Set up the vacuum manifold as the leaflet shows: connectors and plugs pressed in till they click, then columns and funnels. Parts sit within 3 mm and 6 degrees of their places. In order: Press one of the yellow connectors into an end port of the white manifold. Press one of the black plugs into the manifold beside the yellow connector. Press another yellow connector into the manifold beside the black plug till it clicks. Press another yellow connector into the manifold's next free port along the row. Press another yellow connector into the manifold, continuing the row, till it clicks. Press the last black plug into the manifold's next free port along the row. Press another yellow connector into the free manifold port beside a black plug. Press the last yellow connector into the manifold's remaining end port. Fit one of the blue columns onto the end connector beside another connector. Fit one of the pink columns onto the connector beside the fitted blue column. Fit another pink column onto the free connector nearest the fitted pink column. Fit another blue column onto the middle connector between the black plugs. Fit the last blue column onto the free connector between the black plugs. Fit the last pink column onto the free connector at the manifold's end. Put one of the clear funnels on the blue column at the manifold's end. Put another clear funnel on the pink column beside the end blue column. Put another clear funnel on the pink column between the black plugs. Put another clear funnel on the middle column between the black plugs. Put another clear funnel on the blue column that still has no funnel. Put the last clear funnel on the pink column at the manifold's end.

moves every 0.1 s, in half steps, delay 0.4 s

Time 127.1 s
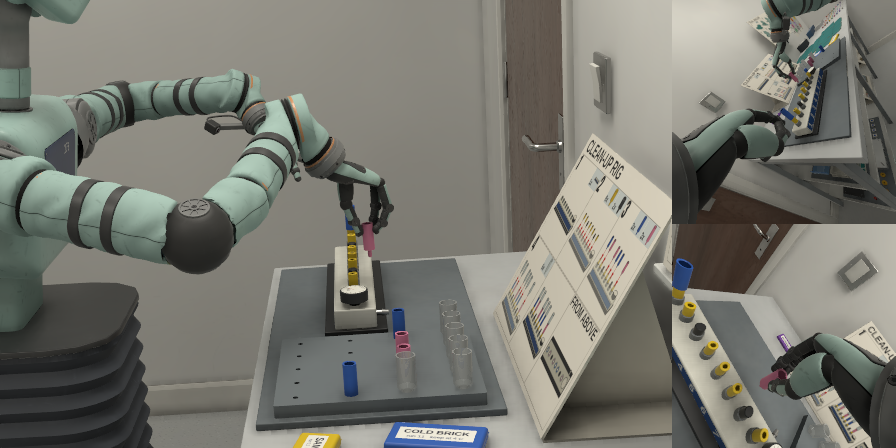C515 R504608659506600501595494530010t512528605i520549607m506551605e453587587 L472607737516597480438526574000t528435580i524408602m505466553e389577800

R488492566
R488494553
R491498537
R494504525
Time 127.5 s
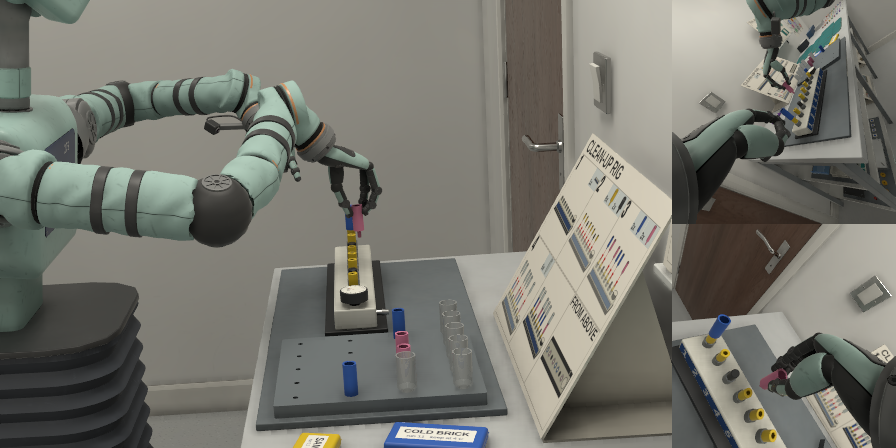C515 R501607678506600501595494530010t512528605i520549607m506551605e456584601 L472607737516597480438526574000t528435580i524408602m505466553e389577800

R495506513
R495504504
hold
hold
